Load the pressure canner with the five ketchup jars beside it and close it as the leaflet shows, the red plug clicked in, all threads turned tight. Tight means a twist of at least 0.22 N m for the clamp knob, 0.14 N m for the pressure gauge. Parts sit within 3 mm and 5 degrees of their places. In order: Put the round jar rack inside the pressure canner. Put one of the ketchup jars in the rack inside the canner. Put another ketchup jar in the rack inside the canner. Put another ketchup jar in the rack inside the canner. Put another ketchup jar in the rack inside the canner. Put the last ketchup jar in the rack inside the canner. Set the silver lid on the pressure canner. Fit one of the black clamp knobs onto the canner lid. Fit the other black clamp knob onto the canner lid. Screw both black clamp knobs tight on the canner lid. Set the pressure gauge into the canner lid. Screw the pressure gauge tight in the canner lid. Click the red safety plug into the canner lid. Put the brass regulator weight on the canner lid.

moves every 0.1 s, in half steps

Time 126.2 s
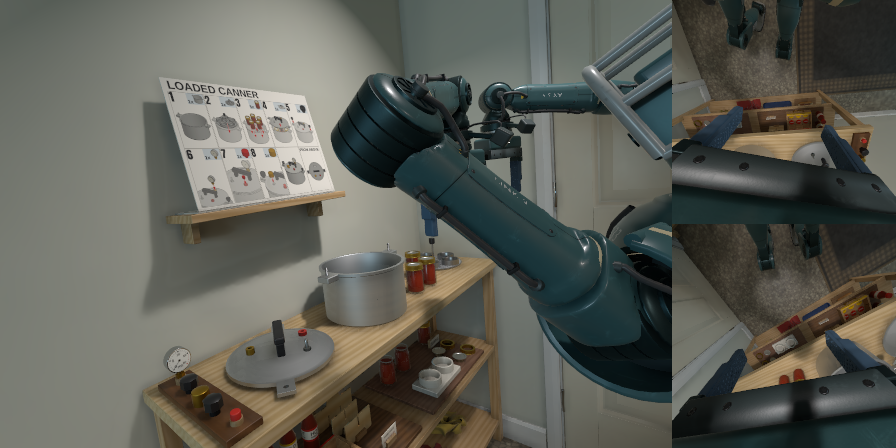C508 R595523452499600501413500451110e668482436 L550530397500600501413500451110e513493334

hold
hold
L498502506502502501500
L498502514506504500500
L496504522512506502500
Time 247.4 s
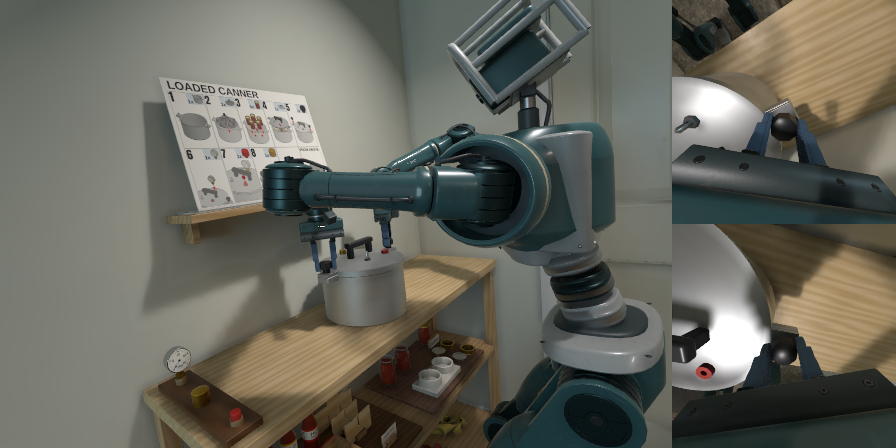C508 R536559523500600500531500595033e606483536 L487559470500600501401500488033e480504395

hold
R500500500501500498510 L501500498500500500510
R500500500501500498509
hold
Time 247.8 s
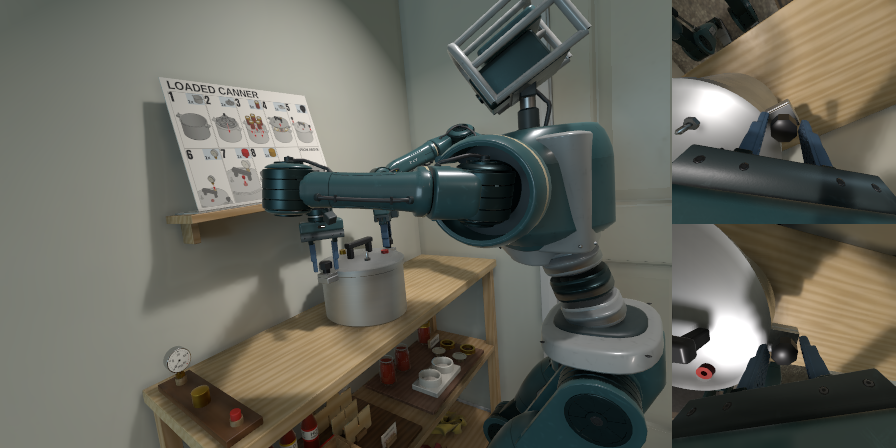C508 R536559523501600500531500595042e606483536 L487559470500600501401500488043e480504394

L500500500
R502500501502490501500 L500500500500490500500
R500500500499452502500 L500500500500450500500
R500500500498416501500 L500500500500412500500
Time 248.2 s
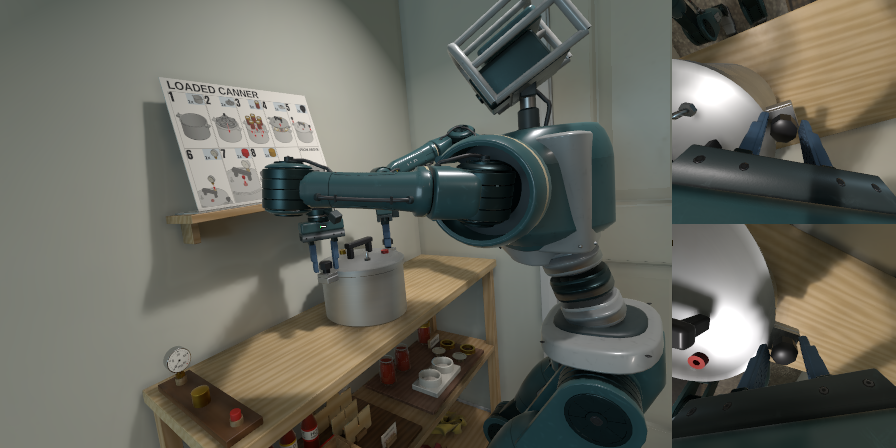C508 R536559523500600500507500600042e606484537 L487559470500600501407500463043e480504395

R500500500498400499500e502514507 L499500502500398500500e501490502
R500500500500398500500 L500500500500396500500
R500500500500398500500 L500500500500396500500
R500500500498398499500 L500500500500396500500
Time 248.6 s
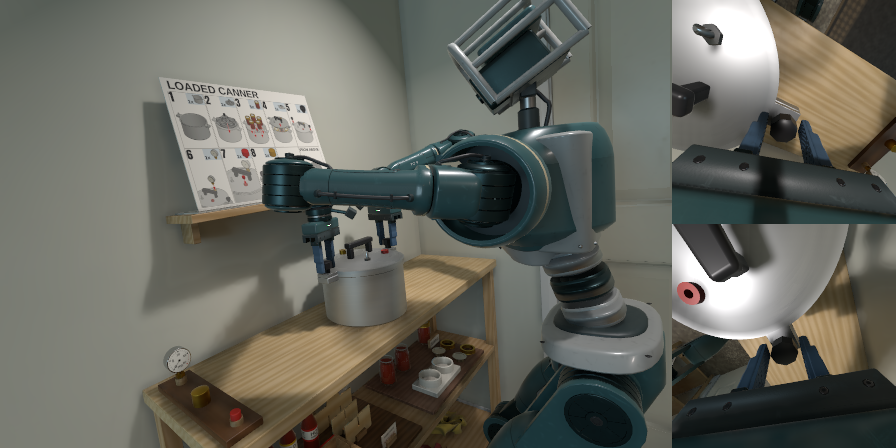C508 R536559523500600500435500576042e607487539 L487560470500600501461501408043e480503395

R500500500498398499500e502514507 L500500500500394500500
R500500500498398501500 L500500500500394500500
R500500500498398501500 L500500500500396500500e502486499
R500502500500398500500 L500500500500396500500
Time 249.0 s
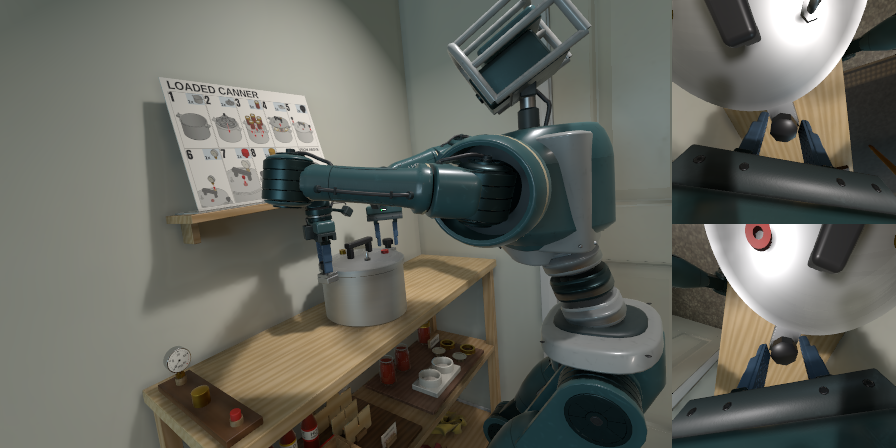C508 R536559523500600500400500509042e608491541 L487560470500600501538501408043e480501395

R500500500500398500500e499508502 L500500500499396502500
R500500500498398499500 L500500500499394502500
R500500500498398499500 L500500500500394500500
R500500500498408499500 L500500500500406500500
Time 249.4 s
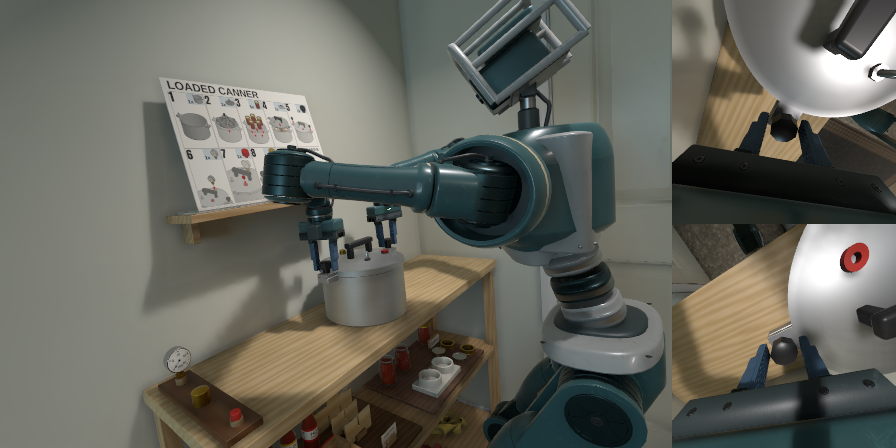C508 R536559523500600500422500438042e608494541 L487560470500600501593500462043e481500395

R500500500500446500500 L500500500500444500500
R500500500500482500500
R500500500
R500500500500500500460 L498500499500500500460
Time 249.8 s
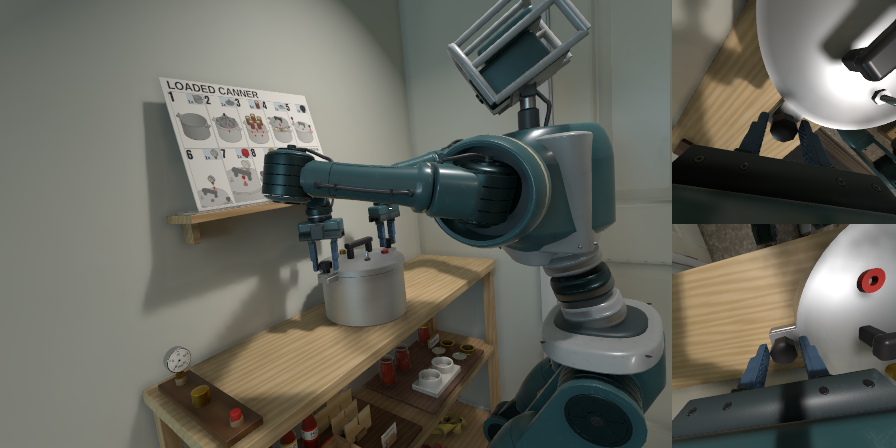C508 R536559523500600500433500426042e608495542 L487560470500600501597500477043e481499395

R500500500500500500460 L498500499500500500460
R500500500500500500463 L500500500500500500461
hold
R500500500500510500500 L500500500500510500500
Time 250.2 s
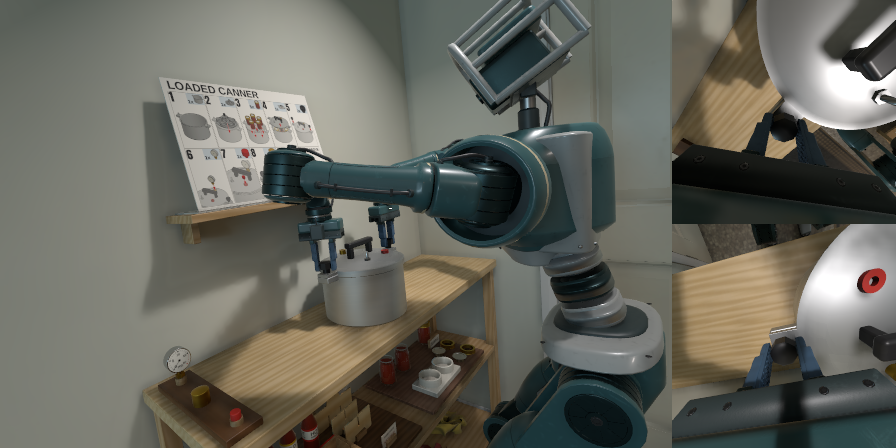C508 R536559523500600500432500427032e608495542 L487560470500600501597500476033e481499395

R500500500500548500500 L500500500500548500500e501496498
R500500500502584501500e499484496 L500500500500586500500
R500500500502600501500 L500500500500602500500
R500500500502602501500 L500500500500606500500
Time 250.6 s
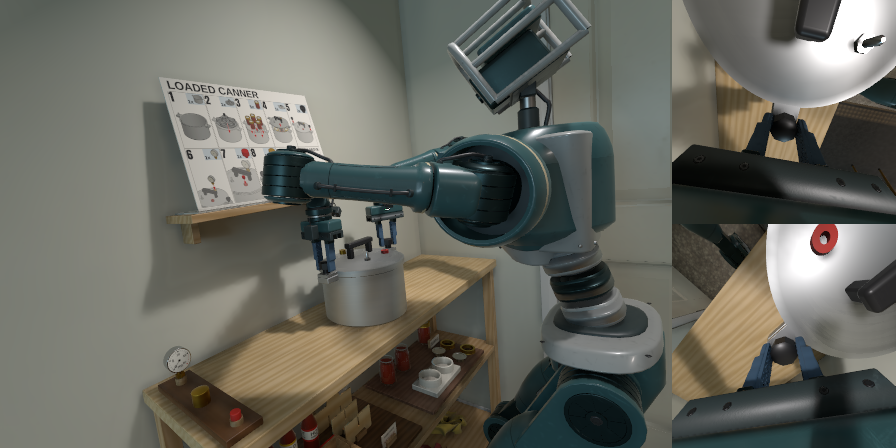C508 R536559523500600500402500480032e608493541 L487560470500600501564501424033e481500395

R500500500502602501500e498484493 L500500500501606498500
R500500500502602499500 L500500500501604498500
R500500500502602499500 L500500500501604498500
R500500500502602499500 L500500500500606500500e499504498
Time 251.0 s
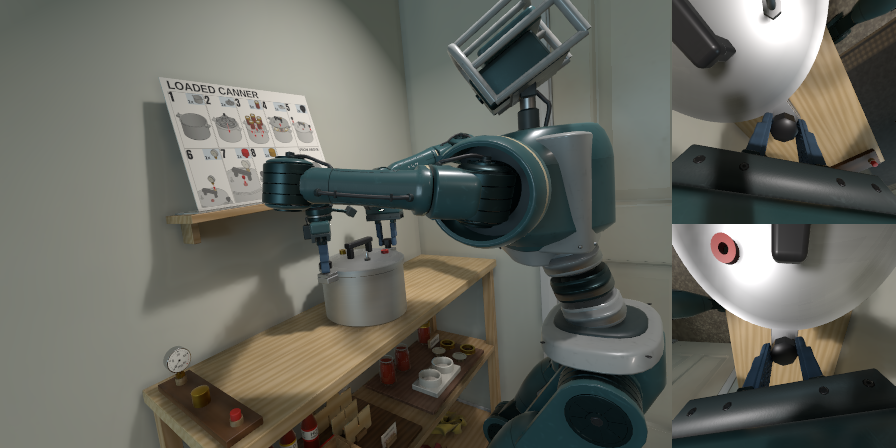C508 R536559523500600500411500545032e607490540 L487560470500600501501501400033e480502395

R500500500502602499500 L501500498500606500500
R500500500502602501500e497480491 L501500498500604500500
R500500500502604501500 L501500498500604500500
R500500500502604501500 L501500498499606498500
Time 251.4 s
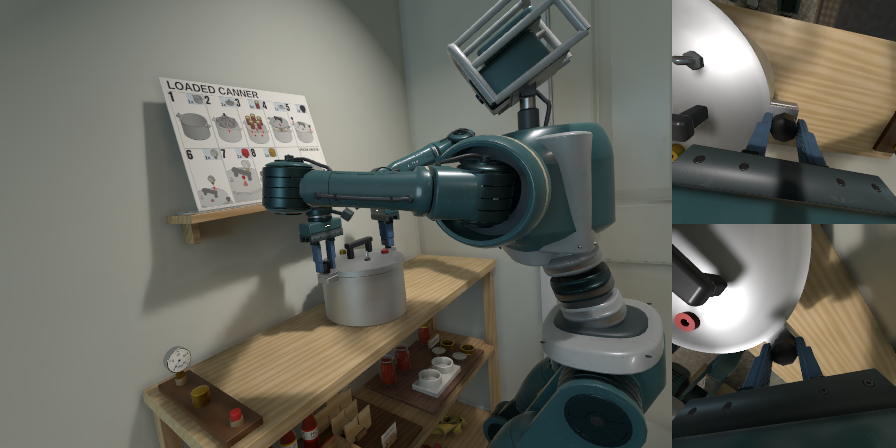C508 R536559523500600499478500598032e607486538 L487560470499600501422500437033e480504395

R500500500502602499500e495478488 L501500498499606498500e500502500
R502500501502592499500 L501500498500596500500
R502500501502554499500 L501500498500556500500
R500500500502518499500 L501500498500518500500
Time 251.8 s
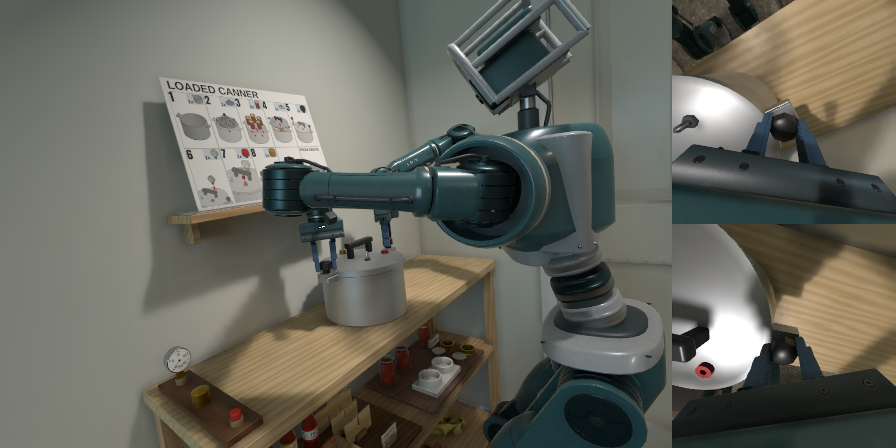C508 R536559523500600499530501595032e607483537 L487560470500600501401500487033e480504395

hold
hold
R500500500502500499510 L501500498500500500510
hold
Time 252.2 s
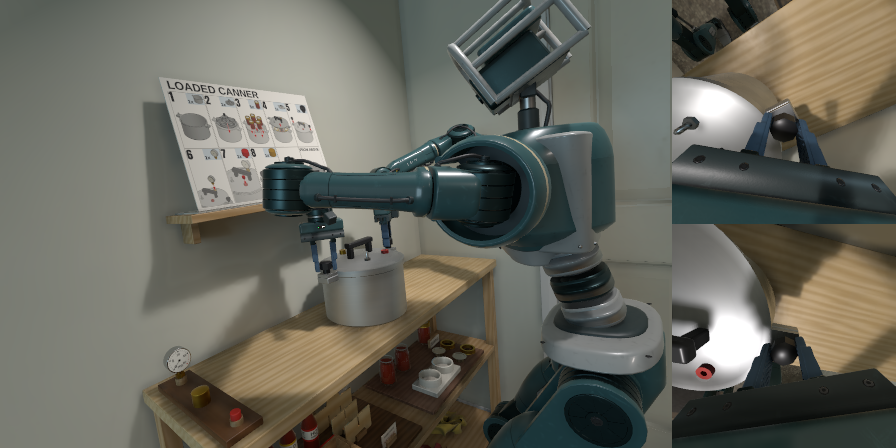C508 R536559523500600500531500595037e606483536 L487560470500600501401500488039e480504395

hold
hold
R502500501500490500500 L500500500500488500500
R502500501500452500500 L500500500500450500500
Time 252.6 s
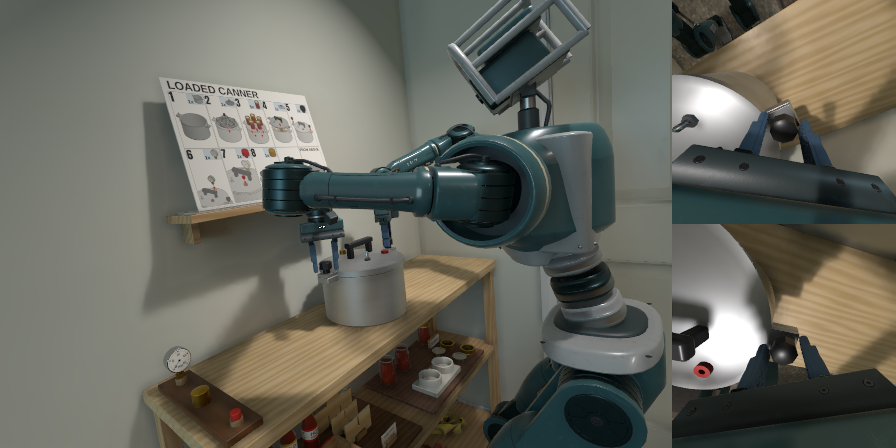C508 R536559523500600500524500597042e606483536 L487560470500600501402500479043e480504395

R500500500500416500500 L500500500500414500500
R498500499498400501500e503516509 L499500502500398500500e502490501
R500500500498398501500 L500500500500396500500
R500500500498398499500 L500500500500396500500
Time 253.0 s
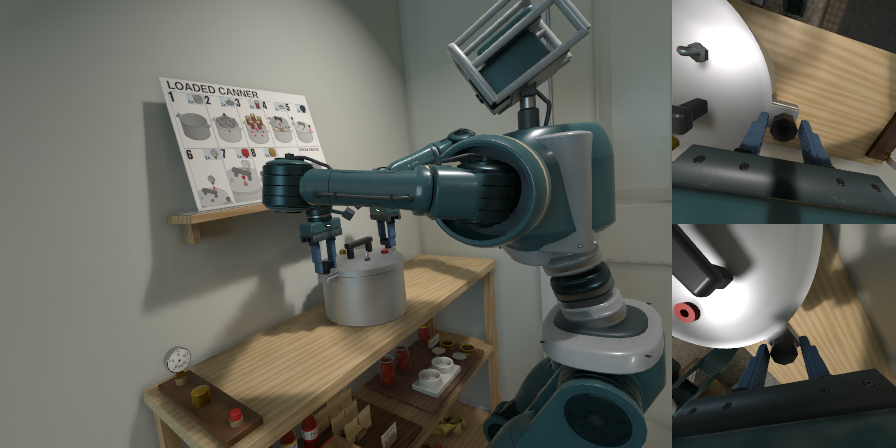C508 R536559523500600500451500587042e607486539 L487560470500600501443501418043e480503395

R500500500500398500500 L500500500500396500500
R500500500500398500500e502514507 L500500500500394500500e502490501
R500500500498398499500 L500500500500394500500
R500500500498398499500 L500498500499396502500
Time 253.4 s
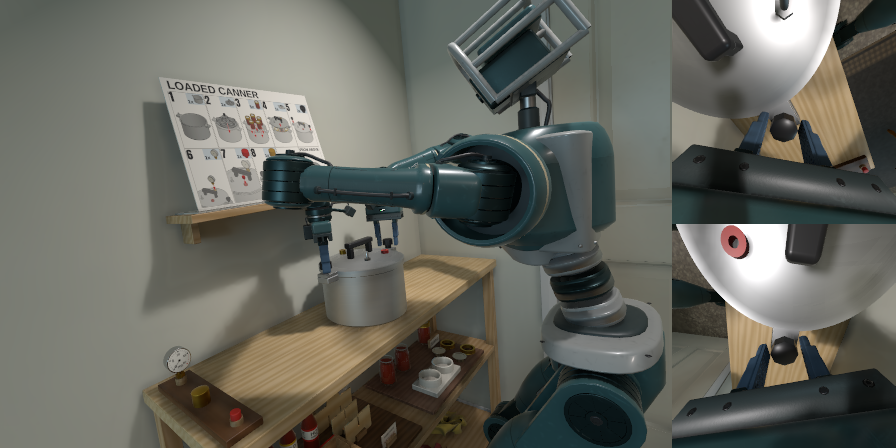C508 R536559523500600500407500537042e607490540 L487560470500600501510501400043e480502395

R500500500498398499500e503512505 L500500500499396502500
R500500500498398499500 L500500500500396500500
R498500499498398501500 L500500500500396500500e502488499
R500502500498398501500 L498500499500394500500
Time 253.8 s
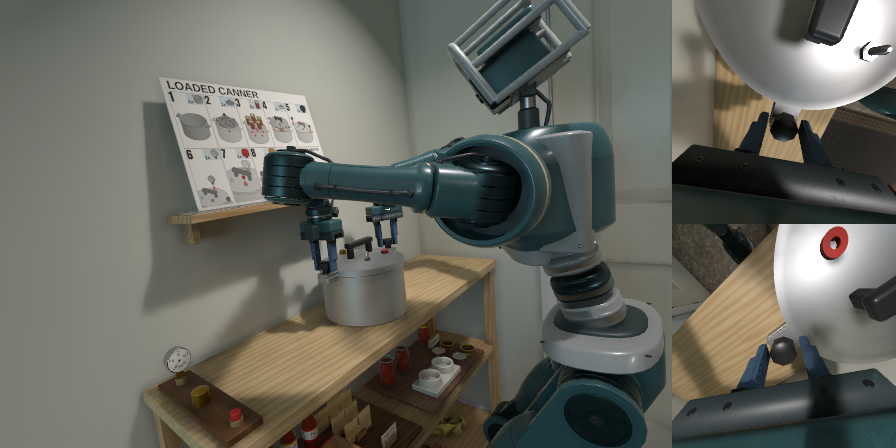C508 R536559523500600500412500453042e608494541 L487560470500600501583500445043e481500395

R502500501500408500500e501506502 L500500500500404500500
R500500500500446500500 L500500500500444500500
R498500499500482500500 L500500500499482502500
hold
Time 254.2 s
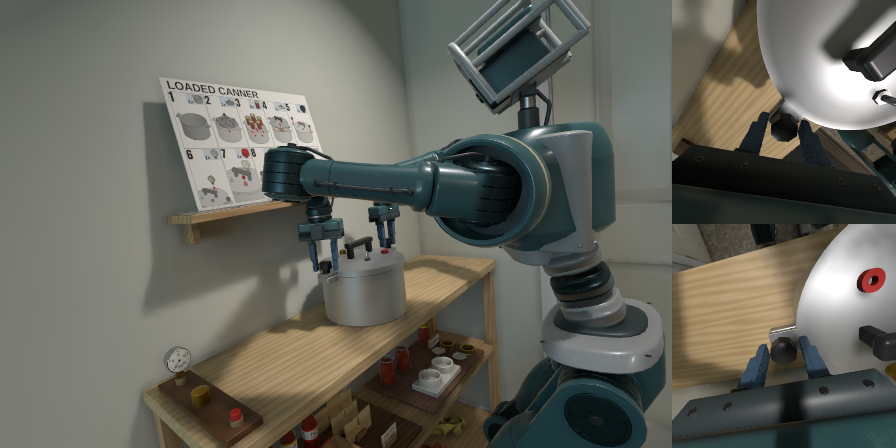C508 R536559523500600500433500426042e608495542 L487560470500600501597500478043e481499395

R500500500500500500460 L500500500500500500460
R500500500500500500460 L500500500500500500460
R500500500500500500461 L500500500500500500460
hold
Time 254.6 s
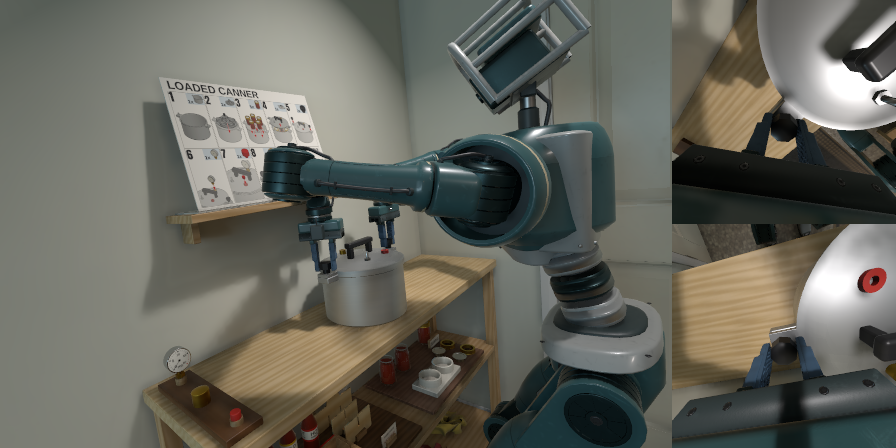C508 R536559523500600500433500426033e608495542 L487560470500600501597500478033e481499395

R500500500500510500500 L500500500500510500500
R500500500500548500500 L500500500500550500500
R500500500502584501500 L500500500501588498500
R500500500502600501500 L500500500501602498500
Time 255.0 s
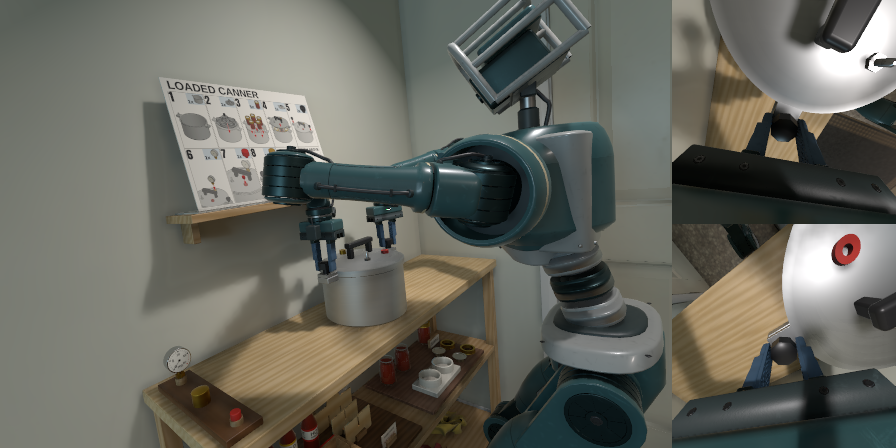C508 R536559523500600500412500453033e608494542 L487560470500600501584501445033e481500395

R500500500502602499500e498482493 L500500500501604498500
R500500500502602499500 L500500500501606498500e500502500
R500500500502602499500 L500500500501606498500
R500500500502604499500 L500500500501606498500
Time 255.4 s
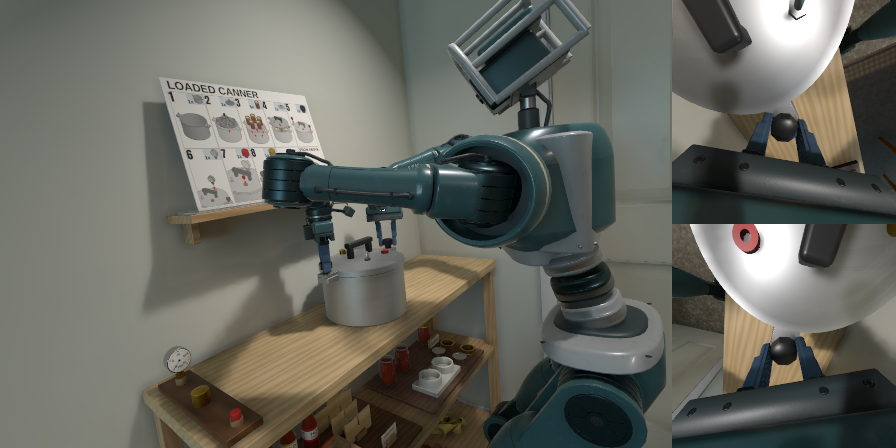C508 R536559523500600500407500537033e608491540 L487560470500600501509501400033e480501395

R500500500501602498500e496482493 L500500500500606500500
R500500500501602498500 L501500498500606500500
R500500500502602499500 L501500498498606499500
R500500500502602499500 L501500498498606499500
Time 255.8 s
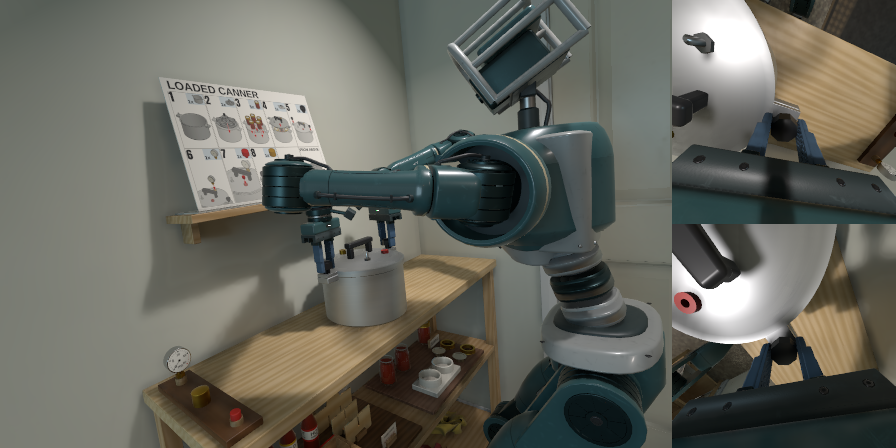C508 R536559523500600500459500591033e607487539 L487560470500600501435501424033e480503395

R500500500502598501500e497480491 L501500498498600499500e500502500
R500500500502580501500 L501500498498580499500
R500500500502560501500 L501500498498560499500
R500500500502552499500 L501500498498552499500
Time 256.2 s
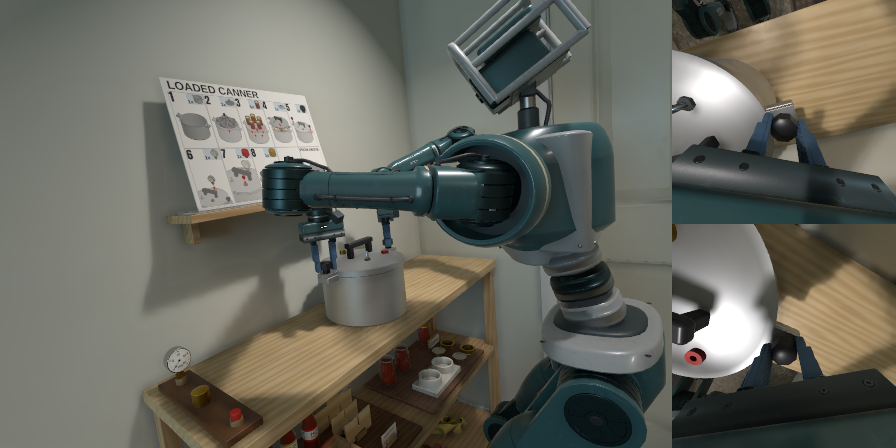C508 R536559523500600500514500599033e607484538 L487560470500600501404500471033e480504395

R500500500502546499500 L501500498498546499500
R500500500502528501500 L501500498500528500500
hold
hold
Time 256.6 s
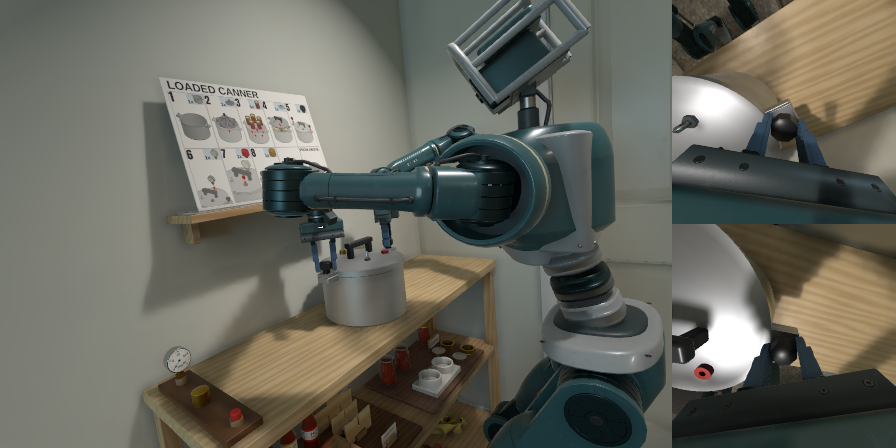C508 R536559523500600500530500595032e606483537 L487560470500600501401500486033e480505395

R500498500500512500500
R500498500500520500500
R500498500500514500500
hold
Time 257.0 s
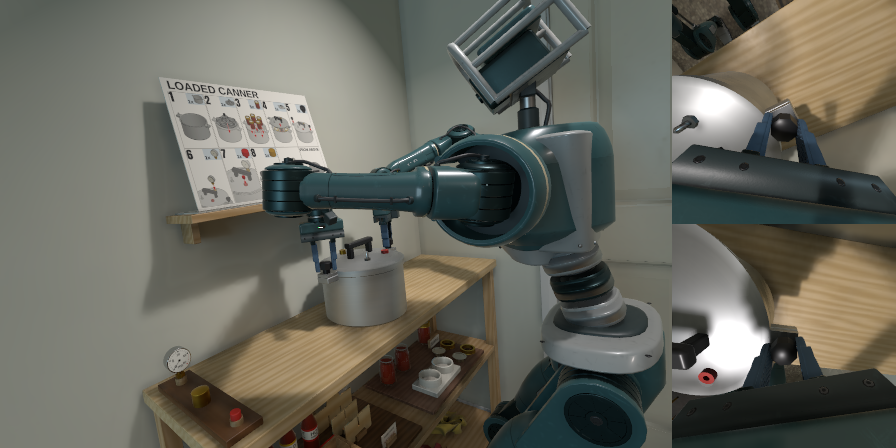C508 R536559523500600500538500593032e606483537 L487560470500600501401500486033e480505395

R500498500500504500500
hold
R500498500500504500513 L501500498500502500513
hold
R500500500
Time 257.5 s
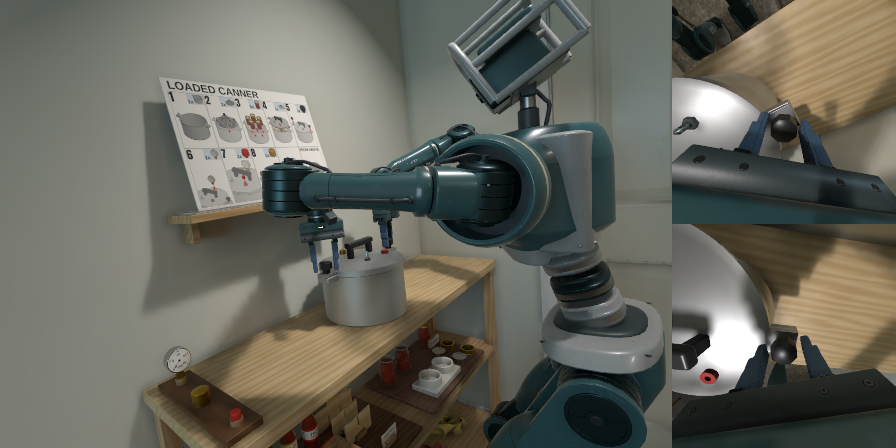C508 R536559523500600500539500592045e606483537 L487560470500600501401500487046e480505394

hold
hold
hold
R502484501500496500500 L498482491500498500526
R504468501500492500500e510482495 L496464480503496503500
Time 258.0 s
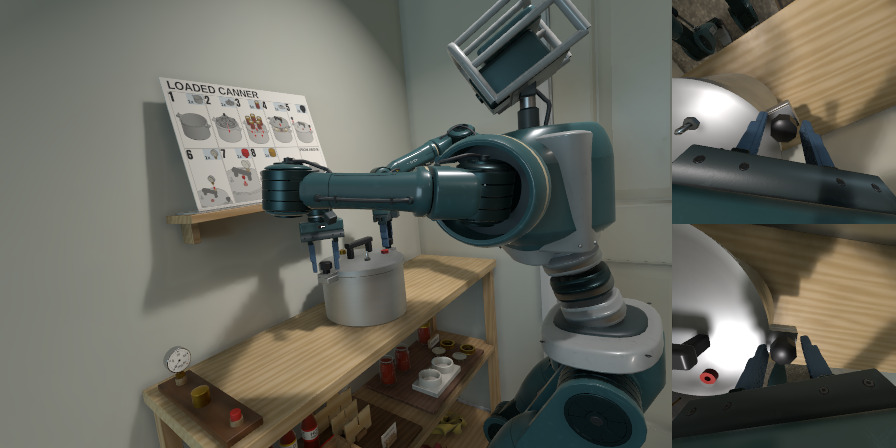C508 R536558523500600500538500592045e607483537 L487558469500600501401500487051e480504394

R510462503500484500500 L485458460506494506500
R515466505500474500500 L470464441510490507500
R521474506500468500500 L445482433514486510500e505498407
R523482507500466500500 L425500436517482513500
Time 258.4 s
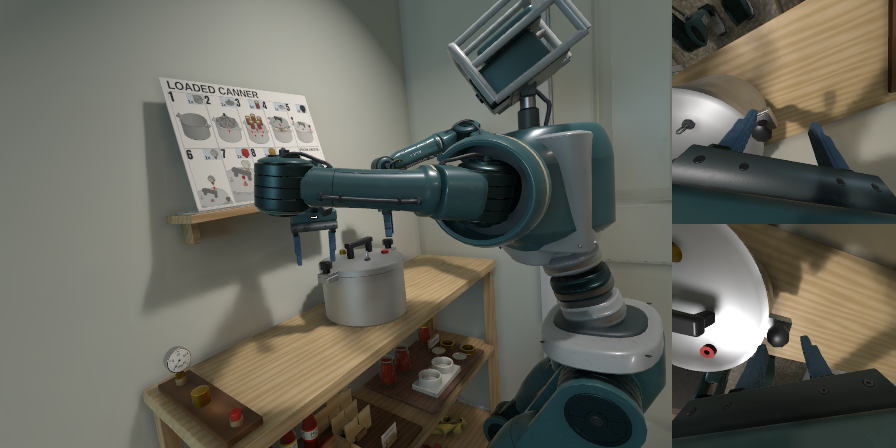C508 R539551524500600500521500598045e611480537 L480551458493599509402495479072e480503378

R524488509498464499500 L413514442517482513500
R524492509498464499500 L407522449517482513500
R526494510501464498500 L404526452517482513500
R527494508500464500500 L403526454518480516500
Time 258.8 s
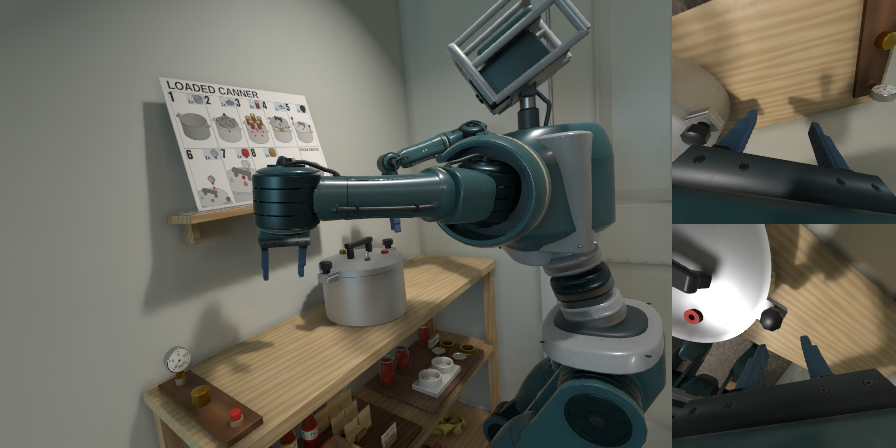C508 R545549526500600500494500600045e617481539 L460555445481596520407489465072e484508361

R527494508500464500500 L403528454520480517500
R526496510500464500500 L405530456520480517500
R526498510500464500500 L404534458520478517500
R526498510498464499500e528502504 L403536462520478517500
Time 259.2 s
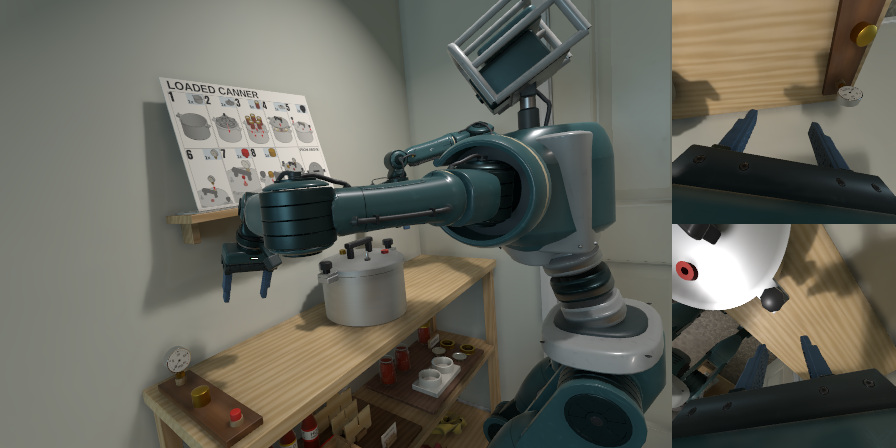C508 R551548528500600501467499594045e624483541 L438562435465589530416484448072e488513351

R527496508498464499500 L405540463520480517500
R527496508500466500500 L405542463518480516500e503510490
R528498511500466500500 L406544465516482515500e500508500
R528498511500464500500 L409544470517484513500e495510511
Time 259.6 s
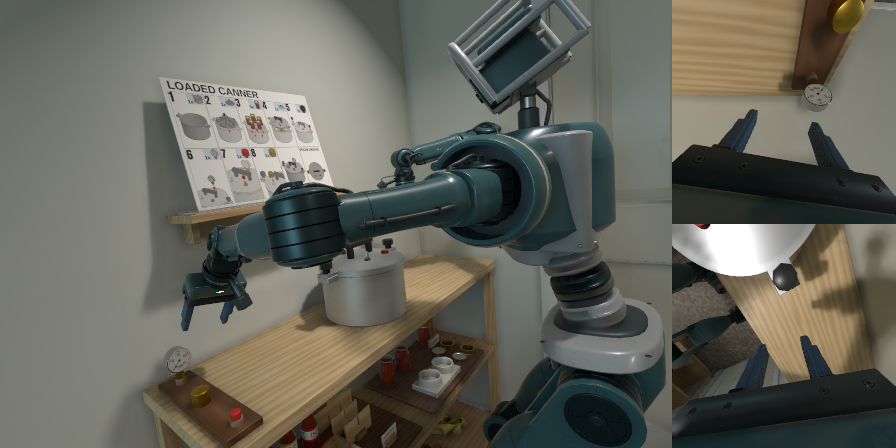C508 R557547530500600500443500582045e630484542 L417571427450579535426483434072e489515348

R528498511500464500500 L422540474514486510500
R528496511500464500500 L439532481510490509500
R528498511498464499500 L463520491506494506500
R530498511499464498500 L484510497
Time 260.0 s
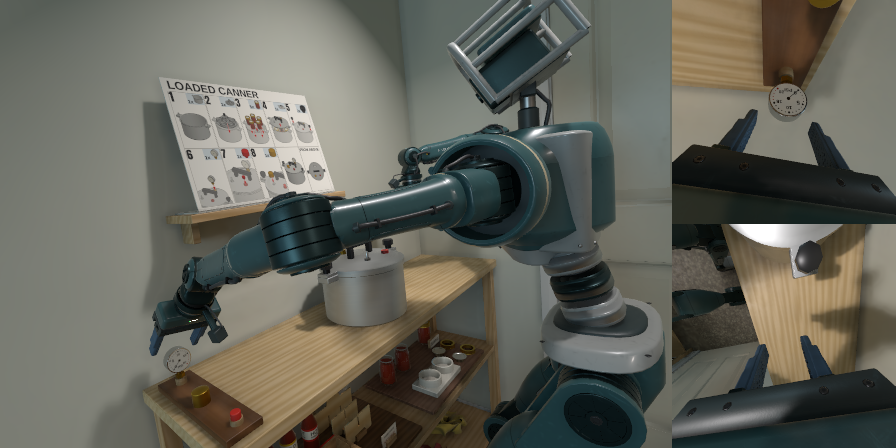C508 R563546533499600500422500563045e637486544 L404578422443573537433484428072e487518352

R532498512501464498500 L494502498
R534498512500464500500
R536498513500464500500
R536496513500466500500
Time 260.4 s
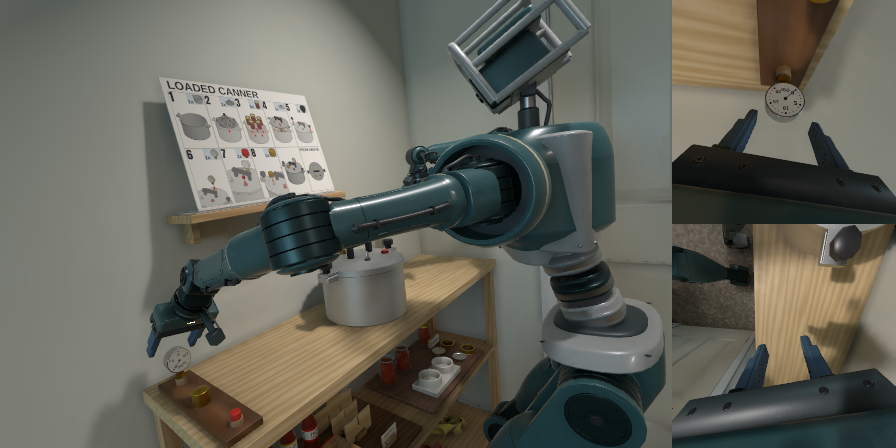C508 R570546535500600500408500539045e645490544 L403578422442573537433484427072e487518352

R534496510500470500500
R529498509498478499500
R517500505498486499500
R507500504
